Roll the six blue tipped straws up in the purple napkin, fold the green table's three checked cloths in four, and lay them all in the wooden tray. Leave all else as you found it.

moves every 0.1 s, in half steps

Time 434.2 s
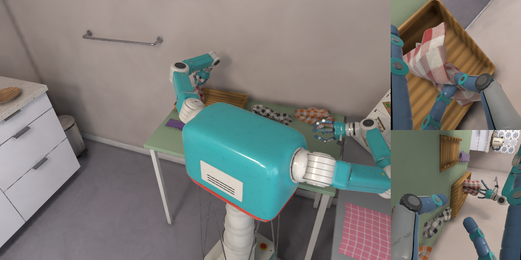C539 R624732519414531540506427568032t500477623i590500614m500523623r404500608e655719426 L487733656450583524423444532000t500507623i584500618m500494621r425500622e466678589

L531520483
L533520483
L533518483
L533518483
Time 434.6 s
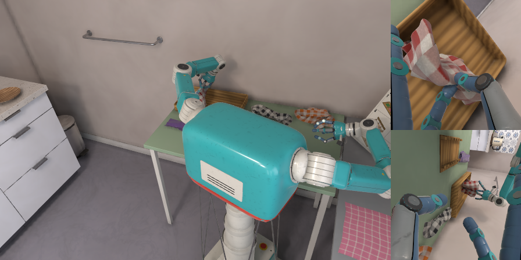C539 R624732519414531540506427568032t500477623i590500614m500523623r404500608e655719426 L494738653450583524423444532000t500507623i584500618m500494621r425500622e470681590

L532518484
L532518484
L533518483
L533518483
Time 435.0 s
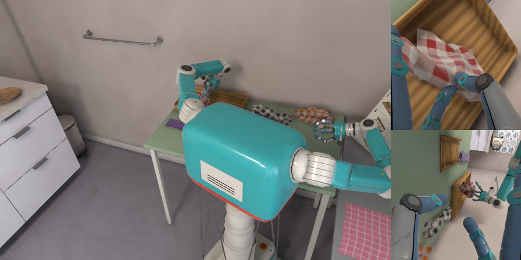C539 R624732519414531540506427568032t500477623i590500614m500523623r404500608e655719426 L500742650450583524423444532000t500507623i584500618m500494621r425500622e474683590

L533518483
L533518483
L533518483
L533518483
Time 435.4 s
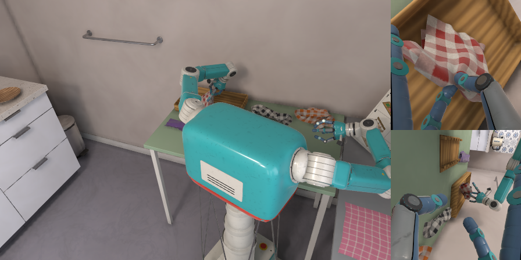C539 R624732519414531540506427568032t500477623i590500614m500523623r404500608e655719426 L509748646450583524423444532000t500507623i584500618m500494621r425500622e479686591

L532518484
L532518484
L533518483
L533516483
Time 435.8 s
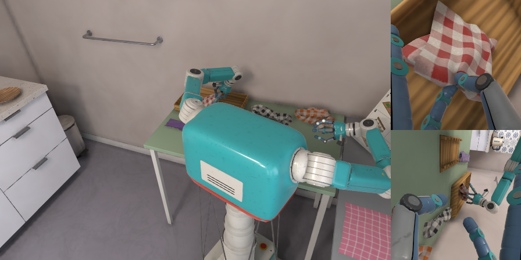C539 R624732519414531540506427568032t500477623i590500614m500523623r404500608e655719426 L516752643450583524423444532000t500507623i584500618m500494621r425500622e485690590

L536514483
L536512483
L532510484
L528508486e525504497
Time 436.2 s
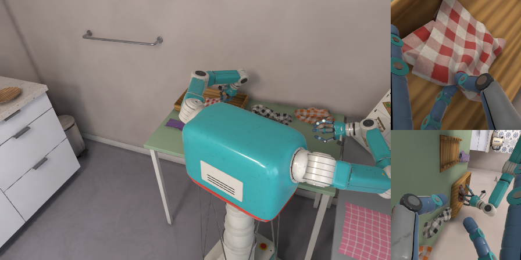C539 R624732519414531540506427568032t500477623i590500614m500523623r404500608e655719426 L524756639450583524423444532000t500507623i584500618m500494621r425500622e491693590

L521506489e524500498
L515504491
L508502493
hold
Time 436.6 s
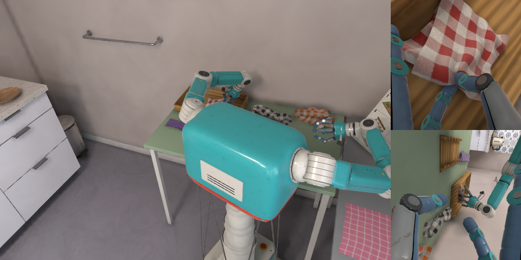C539 R624732519414531540506427568032t500477623i590500614m500523623r404500608e655719426 L528757637450583524423444532000t500507623i584500618m500494621r425500622e494693589

hold
hold
L504496498
L510496497
L515496497
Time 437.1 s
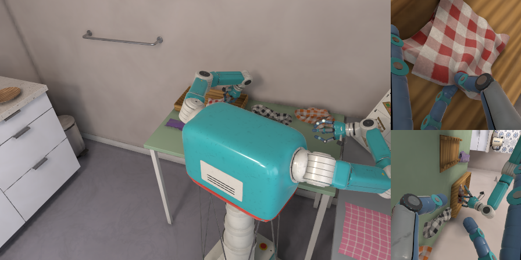C539 R624732519414531540506427568032t500477623i590500614m500523623r404500608e655719426 L529757637450583524423445532000t500507623i584500618m500494621r425500622e495693589

L518498496
L515498497
L512496497
L507496498
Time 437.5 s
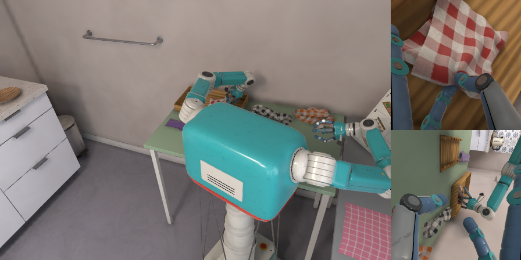C539 R624732519414531540506427568032t500477623i590500614m500523623r404500608e655719426 L532758636450583524423444532000t500507623i584500618m500494621r425500622e499694588

hold
hold
Lt500471475i501500499m500535465r498500500
Lt500485487i504500497m500521483r492500496
Lt500504497i510500492m500497498r484500491
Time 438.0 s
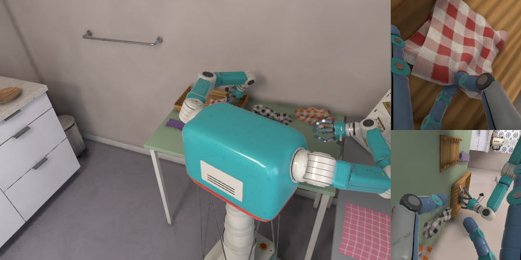C539 R624732519414531540506427568032t500477623i590500614m500523623r404500608e655719426 L533758636450583524423444532000t500507623i583500618m500495621r422500621e499694588

Lt500513500i510500492m500486502r484500490
Lt500513502m500483504r487500490
Lr494500495
Lt500503501m500495501r496500497
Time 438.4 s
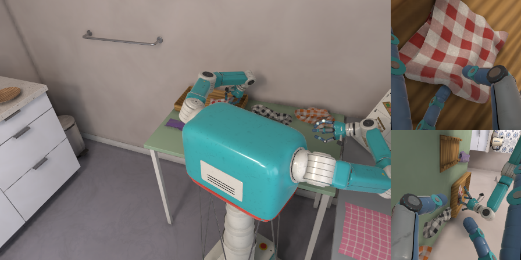C539 R624732519414531540506427568032t500477623i590500614m500523623r404500608e655719426 L533758636450583524423444532027t500521623i589500614m500480623r405500610e499694588

hold
Lt500499500
Li504500497
Lr499500499
Li504500497
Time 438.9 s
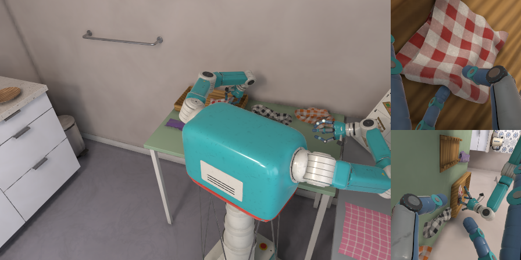C539 R624732519414531540506427568032t500477623i590500614m500523623r404500608e655719426 L533758636450583524423444532026t500520623i592500612m500480623r405500610e499694588

Li503500497
Li503500497
Li503500497
L502496497i502500498
L511494493
L521490489i504500496
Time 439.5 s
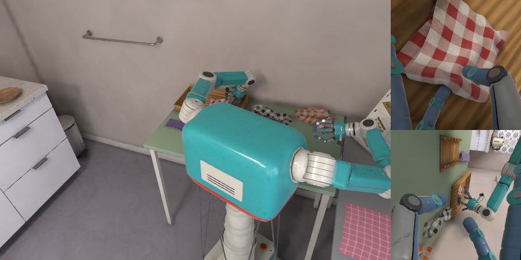C539 R624732519414531540506427568032t500477623i590500614m500523623r404500608e655719426 L534757636450583524423444532026t500520623i592500613m500480623r405500610e500694588

L529486485
L529478482497502500500
L521466483494504498500
L512454484492508494500
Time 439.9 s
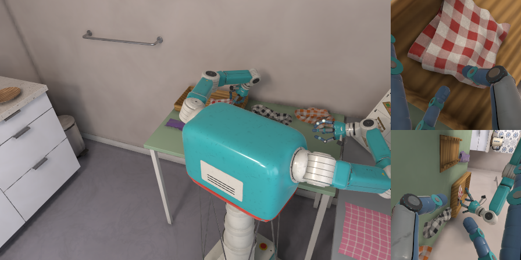C539 R624732519414531540506427568032t500477623i590500614m500523623r404500608e655719426 L540753632451584523423446534026t500520623i592500612m500480623r405500610e503692587

L502448484492510494500
L491450485492512497500
L479450491494514498500
L470452497495516496500
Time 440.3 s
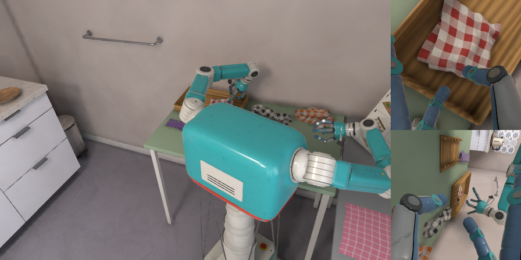C539 R624732519414531540506427568032t500477623i590500614m500523623r404500608e655719426 L539742630456587523425450544026t500520623i592500612m500480623r405500610e496686589

L466454499497516498500
L466456499497516500500
L468458498497514500500
L474464498497512498500
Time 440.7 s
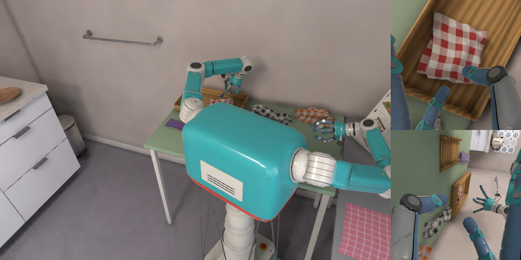C539 R624732519414531540506427568032t500477623i590500614m500523623r404500608e655719426 L532733630459588526431452554026t500520623i592500612m500480623r405500610e486680590

L480472500498510499500
L487482500
L494490498500502500500
hold
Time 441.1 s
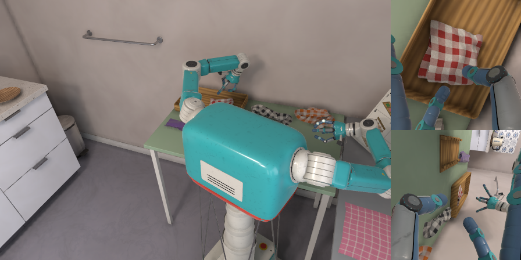C539 R624732519414531540506427568032t500477623i590500614m500523623r404500608e655719426 L529730630461588527433453557026t500520623i592500612m500480623r405500610e482678590

hold
R501498496501498496500 L509498492497504498500t500501500
R503496492502496491500 L523498483495510496500e508492499
R504496488502492484500 L536496473492516497500
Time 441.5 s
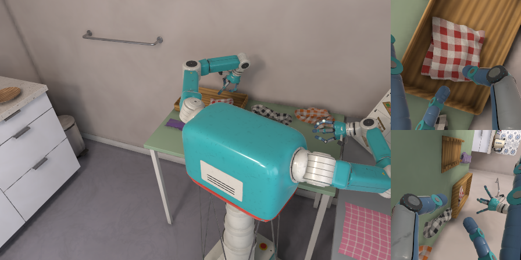C539 R624732519414533540503427568032t500477623i590500614m500523623r404500608e656718426 L531730629463589526434455560027t500520623i592500612m500480623r405500610e482677590

R507496485503490480500 L544496466489522494500
R508494483504490475500 L553498460489526491500
R509496482505490474500 L559498457487526490500
R509496479504488472500 L563496455487528490500
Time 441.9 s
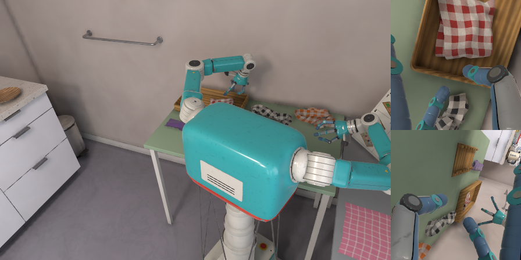C539 R626732515419548534484426565032t500477623i590500614m500523623r404500608e658714425 L543730620473593524445464575027t500521623i592500612m500480623r405500610e487678590

R509494479504488472500 L563496455487528490500
R508494481505490474500 L561496457487528490500
R508496481505490474500 L560498455487528490500
R508496481504488472500e509470492 L560502455489528491500
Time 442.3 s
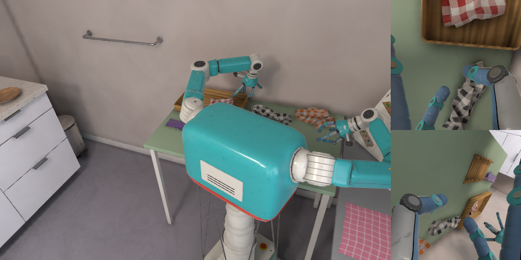C539 R628732512427561530466429562032t500477623i590500614m500523623r404500608e660708423 L556730611483596520459474587027t500521623i592500612m500480623r405500610e494679589

R509496482504488472500e509468492 L559510457491530493500
R509494482505488471500 L557520458492530494500
R508496481505488471500 L556526457495530494500
R508496481505490474500 L555528459498530493500
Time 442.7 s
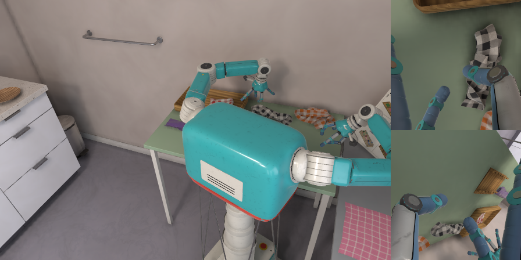C539 R630732507441576526444438555032t500477623i590500614m500523623r404500608e661702421 L571734600493598516482483597027t500521623i592500612m500480623r405500610e502682588

R508496481505490474500 L555528459498532493500
R509496479504488472500 L556528457496532495500e537514488
R508496481504488472500 L555528459496532495500
R508496481504488472500 L556528460498532493500
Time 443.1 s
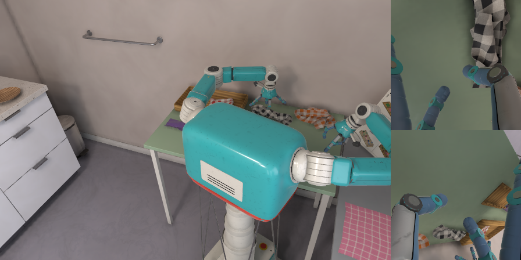C539 R632732503454585524430448549032t500477623i590500614m500523623r404500608e662698418 L581740592499599515502485599027t500521623i592500612m500480623r405500610e510686585

R506496479505488474500 L555528459496530492500
R506496482504490475500 L552526462496528495500
R507496485504492478500 L546522467498526496500
R504496488503494482500 L535518474498520496500
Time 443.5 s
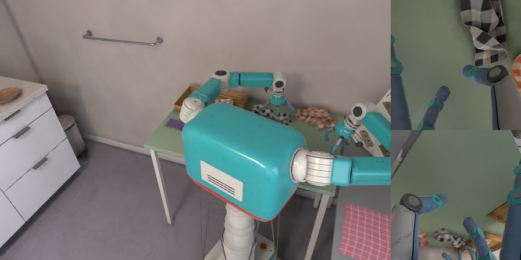C539 R635732499471593524416463541032t500477623i590500614m500523623r404500608e663694416 L595748583507599511526487596027t500521623i592500612m500480623r405500610e518691581

R502496491501494488500 L522512482498514496500
R499496494 L510504490
R500498497500500497500
R500498497
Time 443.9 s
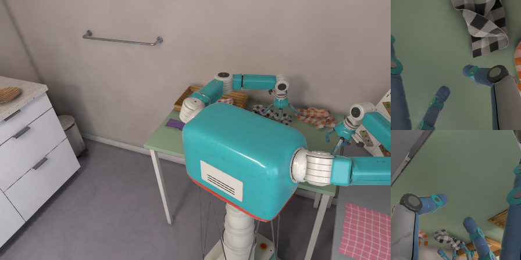C539 R635732498475594524413468538032t500477623i590500614m500523623r404500608e663693415 L598750580509599509532488594027t500521623i592500612m500480623r405500610e521692580

hold
hold
hold
B504500500
B514500500
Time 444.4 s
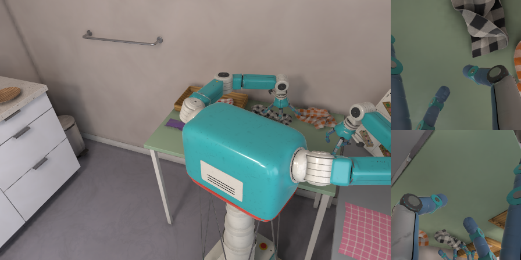C539 R635732498476594524413468539032t500477623i590500614m500523623r404500608e663693416 L598749581509599510532488594027t500521623i592500612m500480623r405500610e521692580

B524500500
B525500500
B515500500
hold
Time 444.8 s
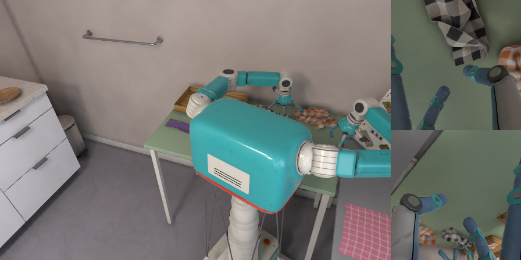C539 R642733506476594523414468539032t500477623i590500614m500523623r404500608e669693422 L605751589509599509532489594027t500521623i592500612m500480623r405500610e527692587

hold
hold
hold
hold
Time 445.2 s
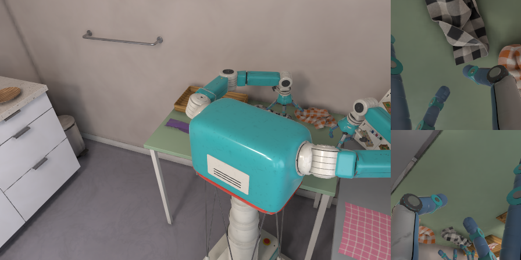C539 R642732506476594523413468539032t500477623i590500614m500523623r404500608e669693422 L605750588509599509532488594027t500521623i592500612m500480623r405500610e527692587

hold
hold
hold
hold
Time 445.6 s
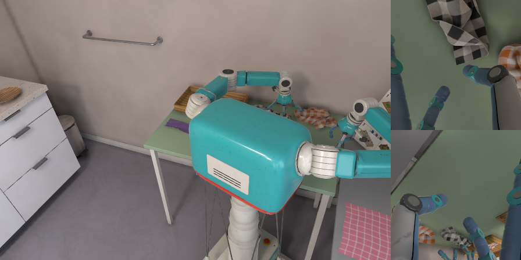C539 R642732505476594524413468539032t500477623i590500614m500523623r404500608e669693422 L604750588509599510532488594027t500521623i592500612m500480623r405500610e527692587

L501500498499502502500
L506506502499506502500
L511514506498508503500
L512518507495510506500
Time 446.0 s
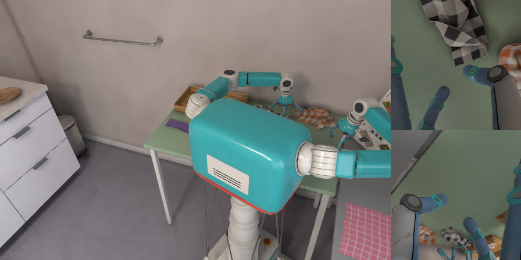C539 R642732505476594524413468539032t500477623i590500614m500523623r404500608e669693422 L606752588508599508535490593027t500521623i592500612m500480623r405500610e529693585

L515520507495512506500
L517522508494514505500
L518524509494514505500
L517526511495512506500
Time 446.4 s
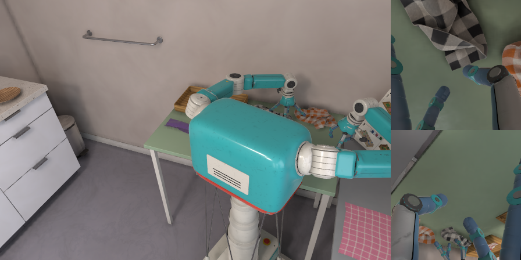C539 R642732505476594524413468539032t500477623i590500614m500523623r404500608e669693422 L609757590503600502545497589027t500521623i592500612m500480623r405500610e536696580

L514528508496510505500
L511532506498508503500
L505536504
L502534501
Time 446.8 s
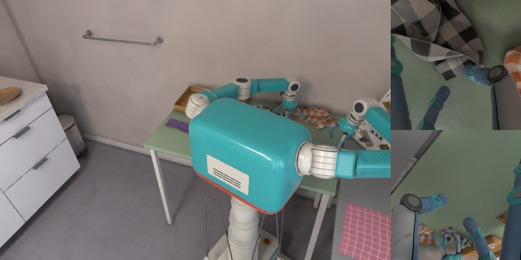C539 R642732505476594524413468539032t500477623i590500614m500523623r404500608e669693422 L612765592500600500550500587027t500521623i592500612m500480623r405500610e542700573

L500526500
L500518500
hold
L498500499
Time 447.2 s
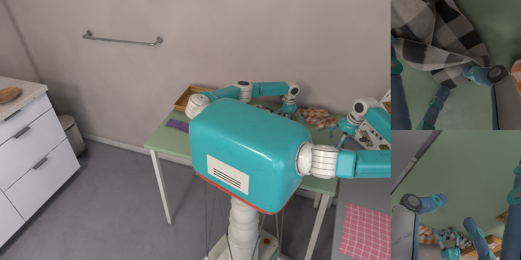C539 R642732505476594524413468539032t500477623i590500614m500523623r404500608e669693422 L612770592500600500550500587027t500521623i592500612m500480623r405500610e544702571

hold
hold
hold
L500500500
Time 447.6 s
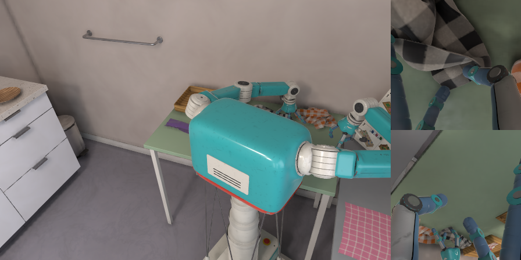C539 R642732505476594524413468539032t500477623i590500614m500523623r404500608e669693422 L612770592500600500550500587027t500521623i592500612m500480623r405500610e544702572

L498502499
L498502499
L498502499
L500504497
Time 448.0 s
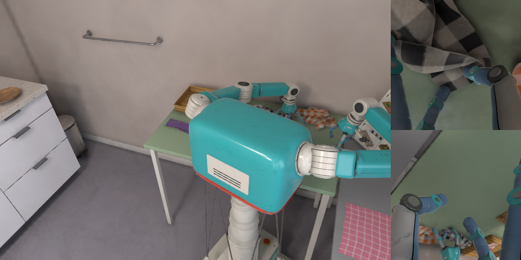C539 R642732505476594524413468539032t500477623i590500614m500523623r404500608e669693422 L612771592500600500550500587027t500521623i592500612m500480623r405500610e544703571

L498504499
L500504500
L498504499m500499500
L498504499m500499501
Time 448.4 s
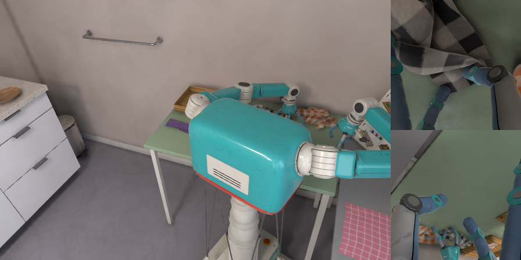C539 R642732505476594524413468539032t500477623i590500614m500523623r404500608e669693422 L612772592500600500550500587026t500520623i592500612m500480622r405500610e544703571

hold
hold
Lt500498501m500502501
Lt500496501m500504501
